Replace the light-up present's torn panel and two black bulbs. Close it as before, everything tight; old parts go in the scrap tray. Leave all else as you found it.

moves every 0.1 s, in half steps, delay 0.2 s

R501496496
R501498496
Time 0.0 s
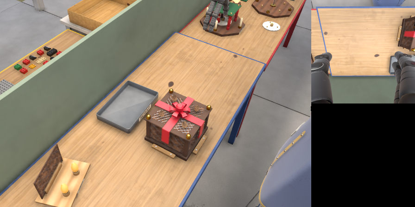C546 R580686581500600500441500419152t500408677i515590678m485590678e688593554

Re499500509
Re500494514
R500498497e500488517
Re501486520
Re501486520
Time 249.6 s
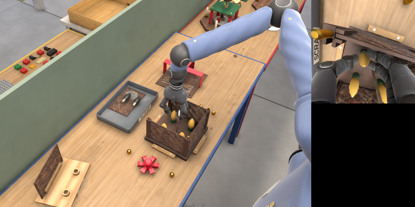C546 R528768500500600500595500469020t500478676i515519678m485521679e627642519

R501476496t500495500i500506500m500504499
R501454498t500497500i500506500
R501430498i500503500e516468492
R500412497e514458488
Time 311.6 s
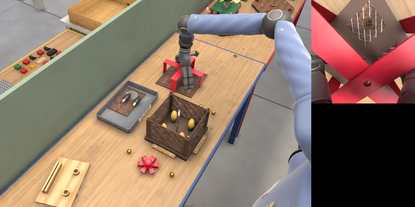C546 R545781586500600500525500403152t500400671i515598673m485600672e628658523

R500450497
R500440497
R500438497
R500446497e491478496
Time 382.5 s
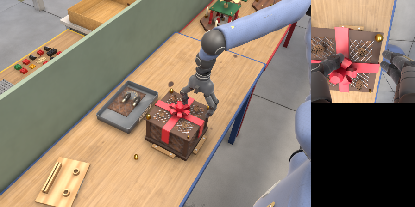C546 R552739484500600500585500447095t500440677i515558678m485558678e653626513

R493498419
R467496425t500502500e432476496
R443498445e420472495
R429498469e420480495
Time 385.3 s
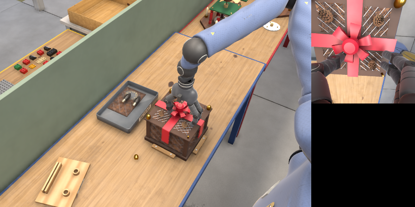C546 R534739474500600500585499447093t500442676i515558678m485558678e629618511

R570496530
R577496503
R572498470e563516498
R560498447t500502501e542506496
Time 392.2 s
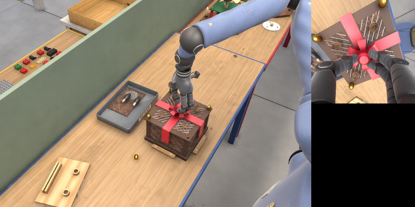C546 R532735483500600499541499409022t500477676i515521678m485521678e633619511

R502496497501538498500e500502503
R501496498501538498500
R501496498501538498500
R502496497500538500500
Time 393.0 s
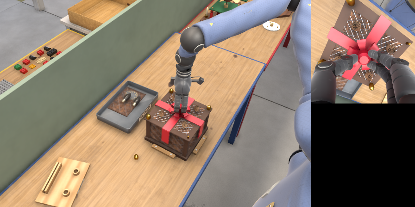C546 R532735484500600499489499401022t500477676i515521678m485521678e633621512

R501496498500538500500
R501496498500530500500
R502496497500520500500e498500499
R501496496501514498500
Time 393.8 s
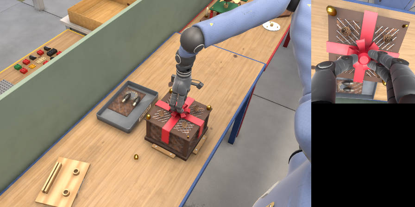C546 R533735483500600500454500411022t500477676i515521678m485521678e633621512

R500496497501514498500t500524489m500478491
R500496497503514500500
R498496499502514501500
R498494499500514500500
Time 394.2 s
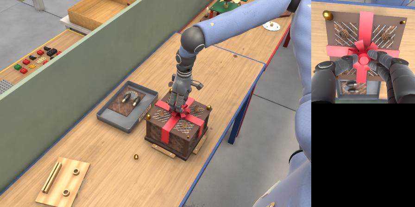C546 R533735483500600500445500417021t500477676i515520677m485522678e633622513

R498494499500516500500
R498496499501526498500t500524490i500484493m500476491
R500494497501534498500e502502501
R500494497500530500500
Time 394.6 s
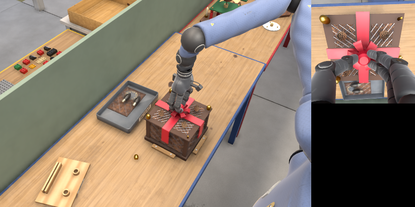C546 R533735483500600500435500424020t500478675i515518677m485523678e634623513

R500494500500520500500
R500494500500516500500
R498494499500516500500
R500498497500498500500
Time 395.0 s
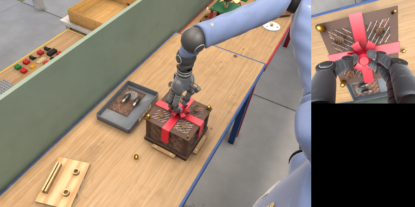C546 R533735483500600500425500434019t500478675i515518677m485523678e634623513

hold
hold
hold
hold
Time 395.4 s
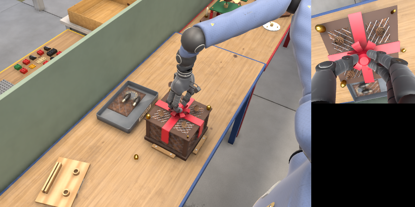C546 R533735483500600500425500434020t500478675i515518677m485523678e634624513

Rt500517493i500489496m500481493
Rt500506498i500496499m500493498
Rt500499500i500501500m500501500
Rt500498500i500502500m500502500
Rt500497500i500503500m500503500
R502494497t500497500i500504500m500504500
R501474496t500492500i500511500m500508500
R496452495500494500500t500493501i500511501
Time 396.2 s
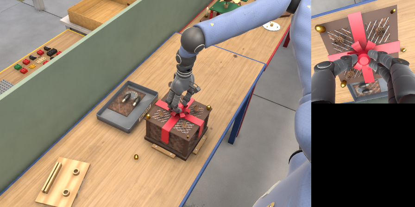C546 R533735483500600500424500435028t500474676i515522677m485527678e634624513

R482444485500472500500i500507501m500503500e488470486
R464450472500448500500e467462481
R451470463502432501500e448468483
R447490460500426500500e442480488
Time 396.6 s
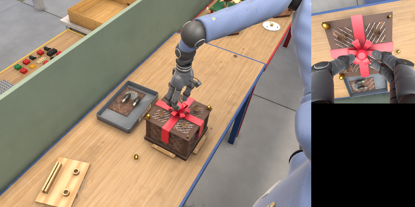C546 R529725481500600499438500421042t500468677i515531678m485532678e631617510

R449500461500424500500e440484487
R451502463500424500500e443486487
R450500460499422502500e444486485
R448498459499422502500e443486484
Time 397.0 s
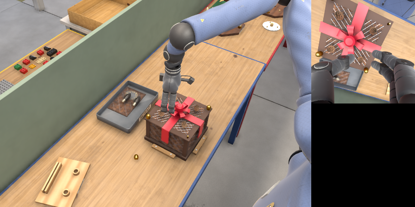C546 R518725473501600500489500401042t500467677i515531678m485532678e618612507

R447500460500424503500e444488482
R447500460500424503500e442488481
R449500461499424502500e443488480
R447500460499422502500e443488477
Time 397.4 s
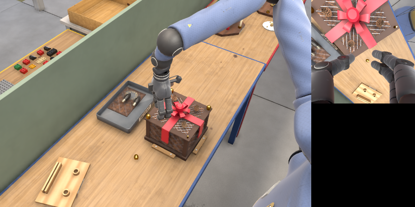C546 R508725466500600500539500408042t500467677i515531678m485532678e608609503

R448508459499422502500e441492476
R448518459500424503500e440498477
R452540461500426503500e434512483
R453564462499428502500e429524486
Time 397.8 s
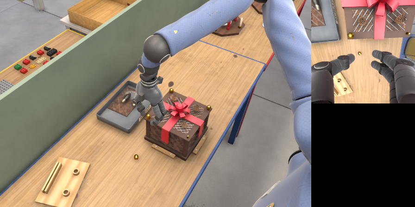C546 R497727458501600500582499443042t500467677i515531678m485532678e594605497

R457584467499436502500e428538491
R465596473499448502500e432548496
R476602478500460503500e440556502
R483602483500472503500e448558505
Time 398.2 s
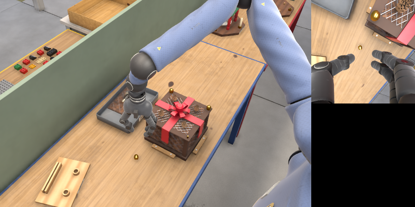C546 R487742451501600500599499490042t500467677i515531678m485532678e579609493

R491602489500484503500
R497596493500492503500
R501576496
R502550497e488552516
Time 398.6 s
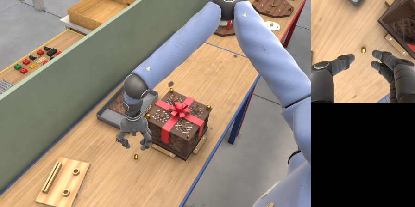C546 R484764448501600500600499508042t500467677i515532678m485532678e567620493

R501522498500500500500e497536515
R501506498
R500498497
hold
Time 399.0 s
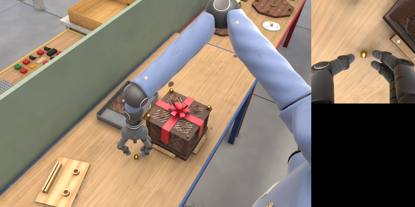C546 R484774448500600499600500509042t500467677i515532678m485532678e563630496

R500498497t500504500i500496500m500496500
R500508497t500505500i500495500m500495500
R500518497502502501500t500505500i500495500m500495500
R500522497t500504499i500497499m500497499
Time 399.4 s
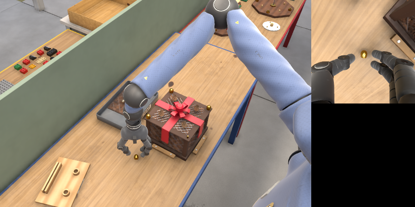C546 R483775448500600500600500509036t500470677i515529678m485529678e563631496

R500522497t500510497i500492498m500492498
R501520498500502500500t500500501i500499500m500499500
R501518498t500497501
R500510497
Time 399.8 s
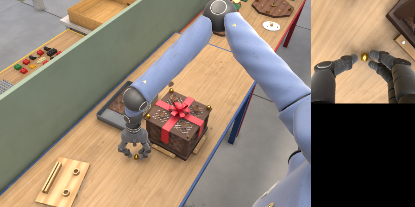C546 R483779448500600500600500508023t500478675i515523677m485523677e561634496

Rt500498500
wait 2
Rt500504500i500496500m500496500
hold
Rt500504500i500495500m500495500
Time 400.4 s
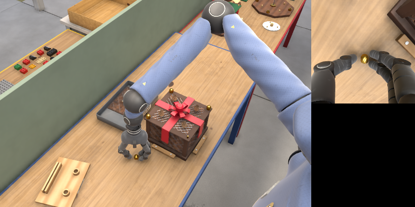C546 R483781448500600500600500508028t500474676i515524678m485525678e561636496

Rt500504500i500495500m500496500
Rt500504500i500495500m500496500
Rt500504500i500495500m500495500
Rt500504500i500495500m500495500
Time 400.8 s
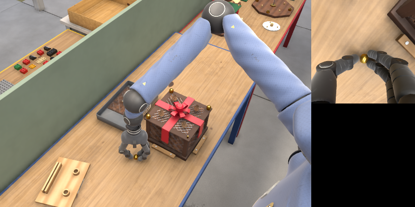C546 R483781448500600500600500508018t500479676i515519678m485520678e561636496

Rt500504500i500495500m500495500
R501498498t500501500i500499500m500499500
Rt500504498i500498498m500497498
Rt500508497i500495498m500495498
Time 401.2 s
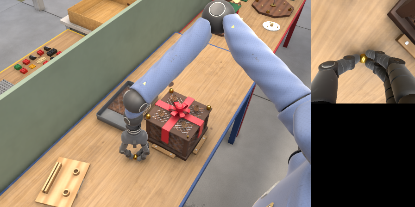C546 R483781448500600500600500508012t500481677i515515679m485516679e561636496

Rt500509496i500494497m500494497
R500490497i500494498m500494498
R500478497t500508497i500494498m500493498
R500468497
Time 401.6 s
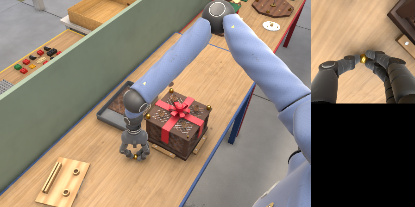C546 R483781448500600500600500508010t500482676i515515678m485516678e561636496

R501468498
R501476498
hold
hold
